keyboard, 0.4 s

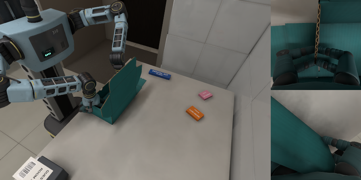R -201 684 494, -1 100 1, -98 -1 -21, 26, tips 19 -22 108, 19 20 108, -19 16 105, -19 -16 106. L -32 678 653, 22 97 -14, -53 0 -85, 0, tips 19 6 108, 19 -7 107, -19 -5 108, -19 5 108. Base. Camera 684, 3 72 69, 100 -4 0

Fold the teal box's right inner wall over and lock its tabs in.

R> a1 f6 x2 index 0 2 -1 middle 0 2 2 ring 0 -2 1
